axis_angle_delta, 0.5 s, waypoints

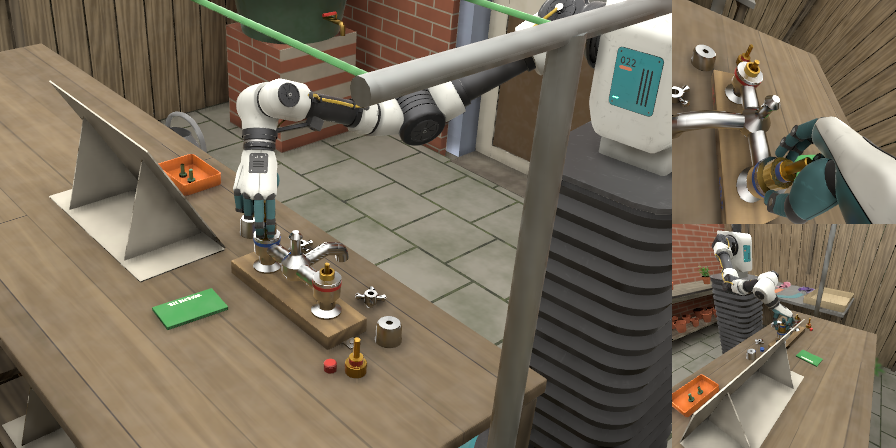R 570 -420 122, -1 0 -100, 71 71 -1, 40, tips 15 19 124, 24 74 125, 6 74 125, -10 40 66, -22 39 59. Base. Camera 1464 645 949, -61 -60 -51, -71 70 2

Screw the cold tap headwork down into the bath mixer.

position: 0.0 0.0 -0.1; rotation: 0.02 0.00 1.00 14.8; gripper: 2.9; thumb: 0.1 1.0 -0.1; index: -0.1 -0.6 0.0; middle: 0.0 -0.7 -0.1; ring: -0.1 0.1 0.0; little: 0.0 0.0 0.0
base: 0.0 0.0 0.0
